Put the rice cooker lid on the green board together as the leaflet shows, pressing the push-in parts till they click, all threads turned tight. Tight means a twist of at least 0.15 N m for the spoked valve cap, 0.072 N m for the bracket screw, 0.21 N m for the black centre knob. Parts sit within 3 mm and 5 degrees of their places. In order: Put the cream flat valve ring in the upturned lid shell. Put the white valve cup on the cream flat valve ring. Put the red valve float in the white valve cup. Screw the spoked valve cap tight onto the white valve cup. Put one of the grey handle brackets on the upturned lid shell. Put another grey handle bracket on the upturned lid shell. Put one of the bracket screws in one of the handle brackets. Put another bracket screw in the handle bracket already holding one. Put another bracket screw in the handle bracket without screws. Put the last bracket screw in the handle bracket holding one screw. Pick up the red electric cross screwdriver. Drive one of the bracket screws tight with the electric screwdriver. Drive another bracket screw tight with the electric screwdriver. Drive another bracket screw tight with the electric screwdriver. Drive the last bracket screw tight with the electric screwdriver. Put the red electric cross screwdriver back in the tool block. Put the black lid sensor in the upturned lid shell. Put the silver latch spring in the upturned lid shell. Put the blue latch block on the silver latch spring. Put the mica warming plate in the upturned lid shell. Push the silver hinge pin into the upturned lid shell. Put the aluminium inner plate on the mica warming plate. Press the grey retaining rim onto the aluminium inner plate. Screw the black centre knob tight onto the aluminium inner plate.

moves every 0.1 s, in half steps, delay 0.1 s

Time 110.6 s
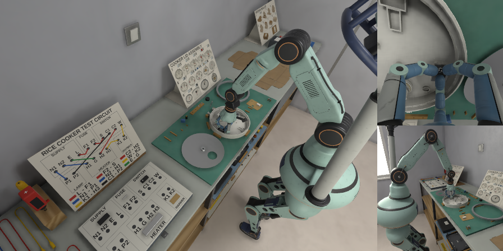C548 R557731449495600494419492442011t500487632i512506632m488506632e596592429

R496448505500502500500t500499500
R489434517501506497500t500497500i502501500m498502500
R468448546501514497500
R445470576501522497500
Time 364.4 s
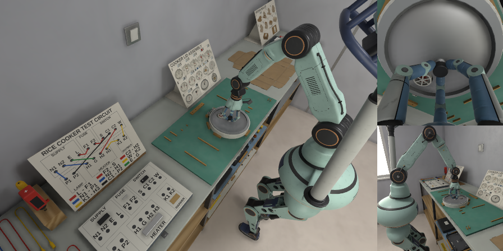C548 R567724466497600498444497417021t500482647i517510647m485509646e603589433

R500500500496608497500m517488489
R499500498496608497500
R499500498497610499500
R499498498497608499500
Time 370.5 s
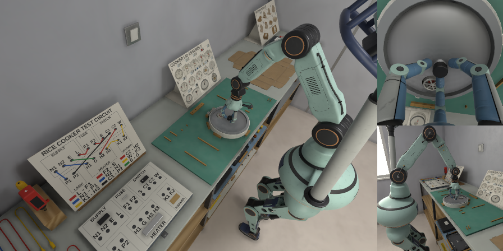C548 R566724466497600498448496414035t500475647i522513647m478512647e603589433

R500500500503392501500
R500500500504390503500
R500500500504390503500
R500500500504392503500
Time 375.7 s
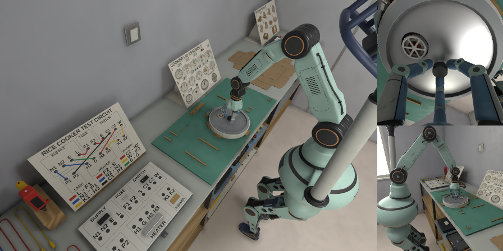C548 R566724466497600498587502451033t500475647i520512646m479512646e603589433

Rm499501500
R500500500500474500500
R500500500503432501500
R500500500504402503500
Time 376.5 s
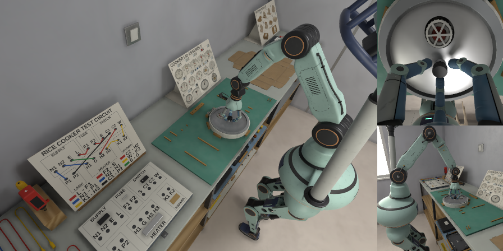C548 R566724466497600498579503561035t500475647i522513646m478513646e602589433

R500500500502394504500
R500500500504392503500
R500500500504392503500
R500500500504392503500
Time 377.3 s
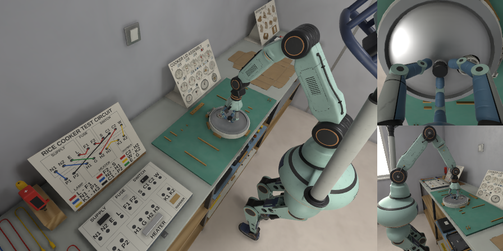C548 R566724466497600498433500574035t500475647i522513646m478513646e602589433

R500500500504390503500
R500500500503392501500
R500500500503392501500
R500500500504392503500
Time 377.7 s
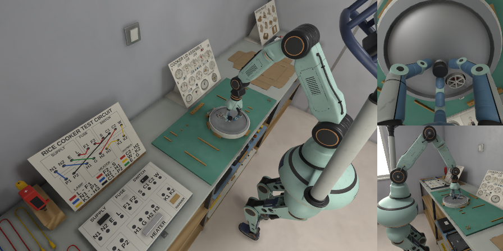C548 R566724466497600498400497500035t500475647i522513646m478513646e602589433

R500500500504392503500
R500500500504392503500
R500500500504394503500
R500500500503390501500
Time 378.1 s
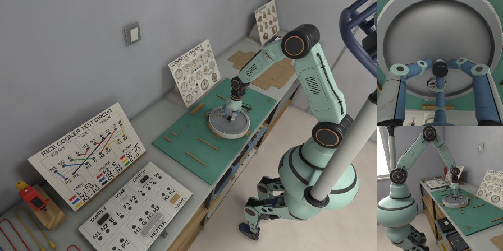C548 R566724466497600498425496434035t500475647i522513646m478513646e603589433

R500500500503392501500
R500500500504390503500
R500500500504390503500
R500500500504392503500
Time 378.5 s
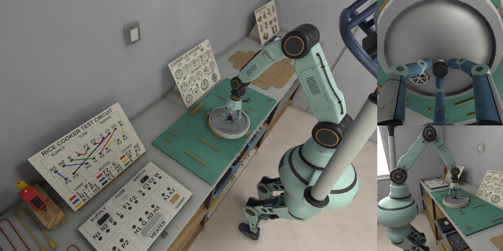C548 R566724466497600498508498400035t500475647i522513646m478513646e603589433

R500500500504394503500
R500500500503416501500t500506499i497498500m504498500
R500500500500460500500
Rt500506499
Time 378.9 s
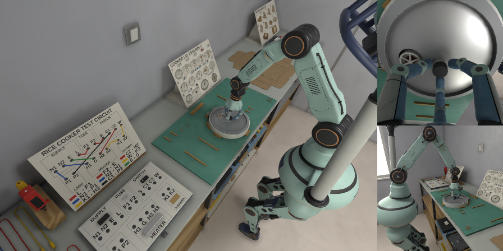C548 R566724466497600497554499416028t500480646i520512646m480511646e602589433

Rt500505500i497498500m504498500
Rt500499500i497498500m504498500
Rm504498500
Rt500502500i500499500m501499500
Rt500508497i493496496m508495496
Rt500514495i486492493m515491492
Rt500516492i482490489m519489488
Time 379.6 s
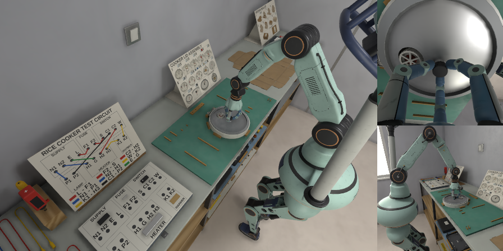C548 R566724466497600497554499416022t500482646i517510646m483510646e602589433

R500500500500524500500i483490490
R500500500499568498500t500510495i489493494m512492493
R500498500497600499500
R500498500496606497500t500511495i488493494m512491493
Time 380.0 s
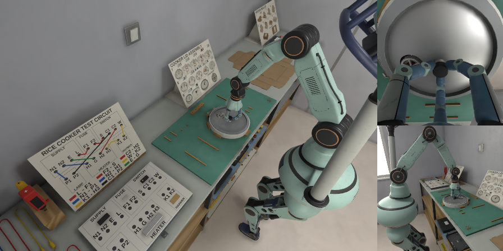C548 R566724466497600498502498400022t500482646i517509645m484510646e603589433

R500500500496608497500t500513494i485492493m514490492
R500500500496608497500t500514493i483491491m516489490
R502498499496606497500t500515493i482491490m517489490
R500498500496610497500
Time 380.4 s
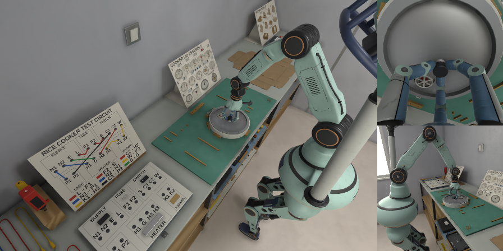C548 R566724466497600498435496424021t500482646i516510646m484510646e602589433

R500500500496608497500
R500498500496608497500
R500498500496608497500
R500500500497608499500
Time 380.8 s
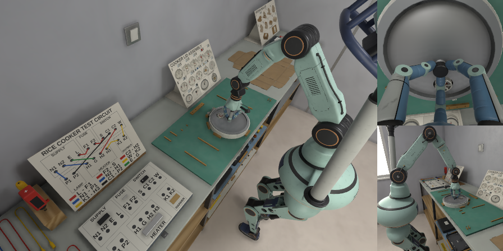C548 R567725466498600498400497495021t500482646i516510646m484510646e602589433

R500498500497610499500
R500498500496610497500
R498500501496608497500
R498498501497608499500m516488490
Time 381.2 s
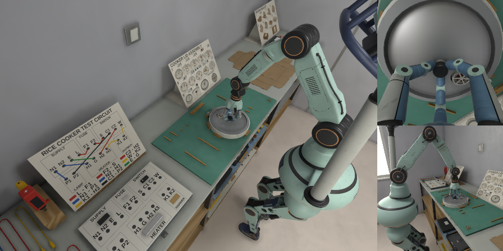C548 R567725466498600498429500570021t500482646i517510646m485510646e602589433

R500498500497610499500
R500500500496608497500
R500498500496610497500
R500498500497608499500
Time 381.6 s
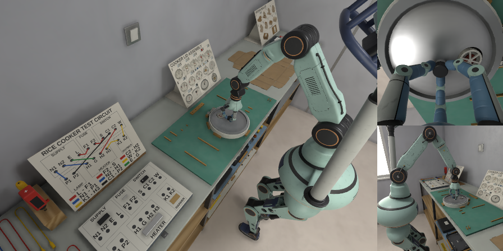C548 R566725466498600498514503599021t500482646i517510646m485510645e602589433

R500498500497608499500m515488491
R500498500497610499500
R500498500497608499500
R500498500496608497500
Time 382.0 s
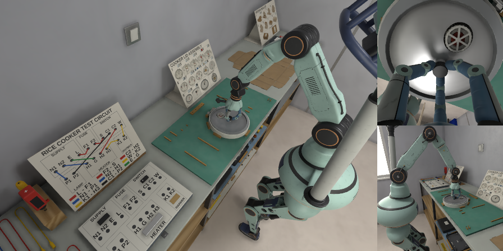C548 R566725466497600498583504556021t500482646i516510645m484510646e602589433

R500498500496610497500
R500498500496608497500
R501498502497608499500
R501498502497608499500
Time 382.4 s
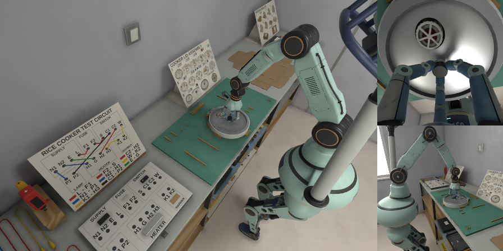C548 R566725466497600497599503487021t500482646i516510645m484509646e602589433

R502498499499584498500t500516492i484491491m516489491
R502498499499540498500
Rt500514494i487493494m514491493
Rt500512494i490494495m511492494
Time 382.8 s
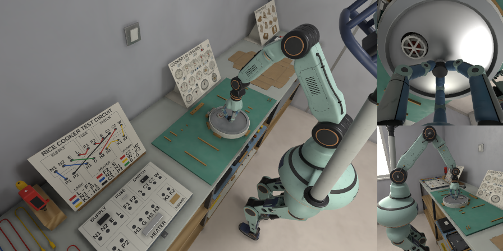C548 R566725466497600498587502451022t500482646i516510645m483510646e602589433

hold
Rt500506497i495497497m506496497
Rt500501500i499500500m501500500
R500500500t500498500i502501500m498501500
Rt500496500i503502500m497502500
Ri503502500m497502500
Rt500497500
Rt500497500m498501500
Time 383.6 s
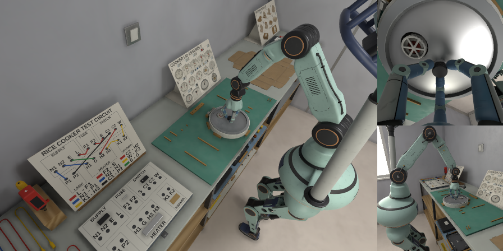C548 R566725466497600498587502451030t500477647i519512646m480512647e602589433

Ri502500501
R500500500500476500500
R500500500503434501500
R500500500504406503500
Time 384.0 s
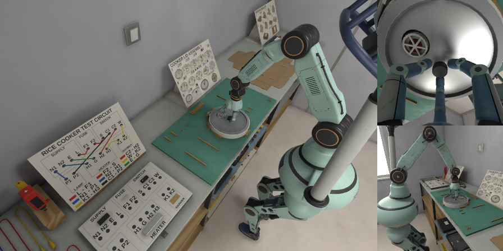C548 R566725466497600498598502482034t500475647i521512647m479512646e602589433

R500498500504396503500
R500500500503394501500
R500500500503394501500
R500500500502398504500
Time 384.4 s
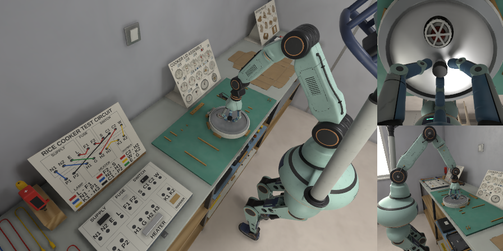C548 R566725466497600498581503558034t500475647i521512647m479512646e602589433

R500500500502396504500
R500500500504394503500
R500500500504394503500
R500500500503396501500
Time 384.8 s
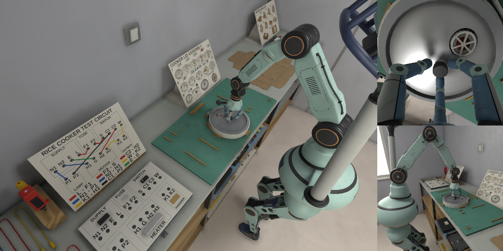C548 R566725466497600498524503597034t500475647i521512647m479512646e603589433

R500500500503396501500
R500500500504396503500
R500500500504396503500
R500500500503396501500
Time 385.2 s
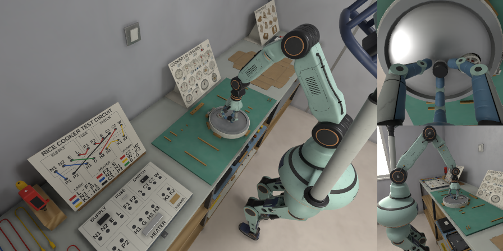C548 R566725466497600498440500580034t500475647i521512647m479512646e602589433

R500500500503394501500
R500500500502396504500
R500500500502396504500
R500500500504394503500
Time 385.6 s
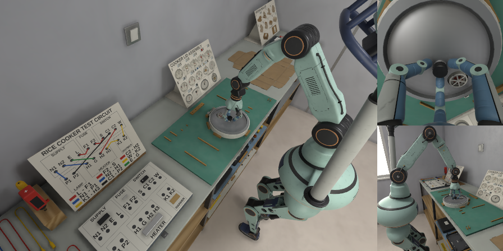C548 R566725466497600497401497512034t500475647i521512647m479512646e603589433

R500500500504394503500
R500500500503396501500
R500500500503396501500
R500500500504396503500
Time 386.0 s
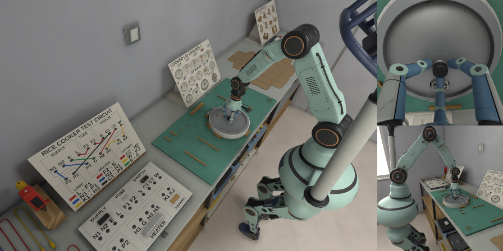C548 R566725466497600497417496445034t500475647i521512647m479512646e602589433

R500500500504396503500
R500500500504420503500t500505500i496498500m504498500
R500500500503462501500
Rt500505500i495497500m504498500
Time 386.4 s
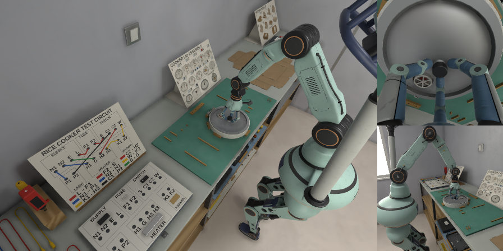C548 R566725466497600498460497409027t500479647i518511647m482511647e603589433

Rt500505500i495497500m504498500
Rt500505500i495497500m504497500
Rt500503498i495497497m504497498
Rt500509495i488493493m511493494
Rt500514492i482489488m518490489
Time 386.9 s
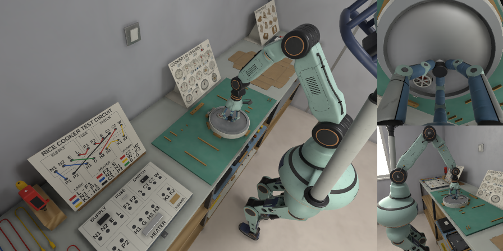C548 R567725466497600498459497409022t500481646i516509646m483510646e602589433

R500500500497524499500t500515493i481489489m519489489
R500500500497568499500t500512494i485491491m515491491
R500500500497596499500t500510496i488493494m511492494
R500500500496604497500i487492493m512491493
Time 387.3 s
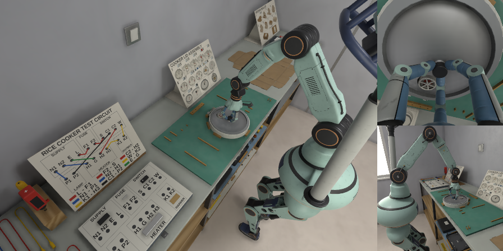C548 R566725466497600498425496434021t500481646i516509646m484510646e602589433

R500500500496606497500t500512495i484491492m514490492
R500500500496606497500t500513494i482490490m516489491
R500500500496606497500t500514493i482490489m516488490
R500502500496606497500
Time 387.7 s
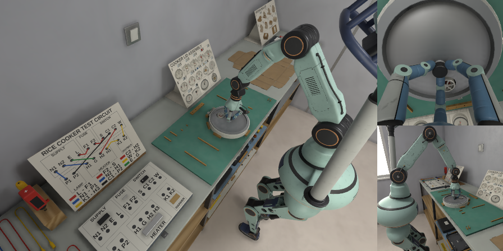C548 R566725466497600498401497510021t500482646i516509646m484510646e602589433

R500502500496604497500
R502502499497606499500
R502502499497606499500
R502502499496606497500
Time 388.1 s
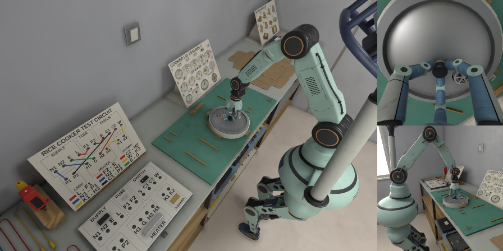C548 R566725466497600498438500578021t500482646i516509646m485510645e602589433

R500502500496606497500
R500502500496606497500
R501502497496606497500
R499504498497606499500i481491489m514487491
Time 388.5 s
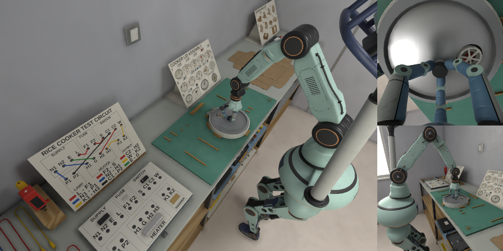C548 R567725466498600498514503599021t500482646i517508646m486512645e602590433

R499504498497586499500
R498502501497554499500i478496490m509482493
R496502502500530500500i476498490m506480493
R496502502500522500500i474500489m505479493
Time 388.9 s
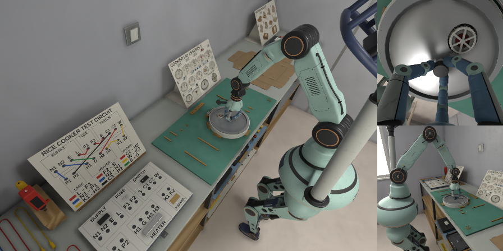C548 R567725465497600498556504583022t500481646i520503646m490514644e602590433

R496502502500522500500i474501489m505478492
R496502502500522500500t501514493i473502489m504477492
R500502500499522498500t501515493i475503490m506476491
R502502499499522498500
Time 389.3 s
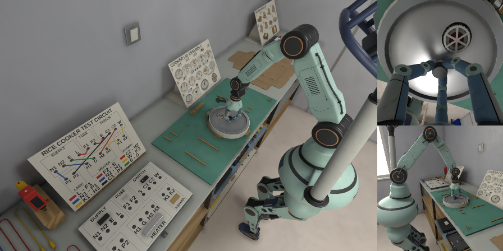C548 R566725466497600498568503573021t500481646i517504645m485512645e602590433

R502502499498522501500t501515493i477504491m510478490
R502502499498520501500
R502502499500520500500t501514493i476505490
R502502499500522500500
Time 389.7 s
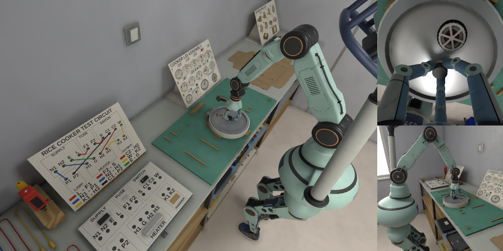C548 R566725466497600498578504562020t500482646i517503645m484511645e602590434

R504502498499522498500
R504502498499522498500
R502502499500522500500
R504502498498524501500
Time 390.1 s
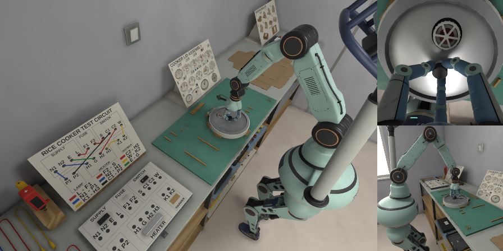C548 R566725466497600498587503549020t500483645i517502645m485512645e602590433

R504500498498524501500
R504502498499522498500
R502502499499522498500
R502500499500522500500
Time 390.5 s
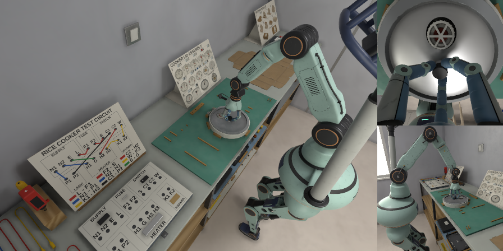C548 R566725466497600498594503533020t500483645i517500644m487514645e602590434

R504500498500524500500
R504502498500524500500t501513494i477509492m509475490
R502500499497518499500
Rt501513494
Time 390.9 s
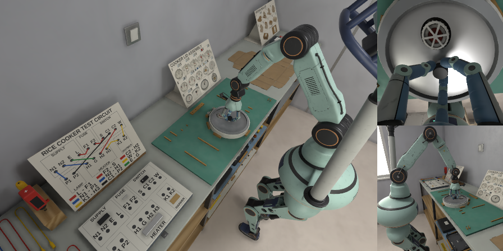C548 R566725466497600497598503521020t500482646i517499644m488516645e602590433

R503502501500504500500t501513493
Rt501514493
Rt501514493
R504500498500498500500t501514493
